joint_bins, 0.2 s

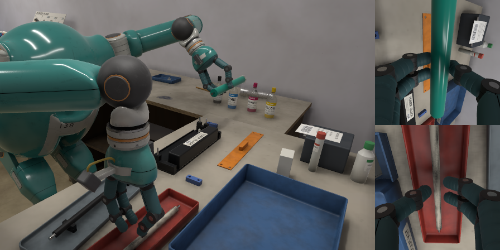R joints 115 63 -69 63 -89 95 29, 665 -302 50, 5 -1 -100, -100 5 -5, 15, tips 0 -17 145, 12 15 147, -12 16 146. L joints 126 90 -76 130 66 -76 -105, 570 233 152, 71 2 -70, 70 0 71, 16, tips 0 20 146, 12 -14 144, -12 -13 144. Torso joints 316. Camera 910 -567 379, -47 79 -39, 85 52 5

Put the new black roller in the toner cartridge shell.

136 145 125 159 135 129 141 30 128 128 128 128 128 128 128 128 128 129 128 129 128 129 127 127 3 128 128 128 128 128 128 128 128 128 127
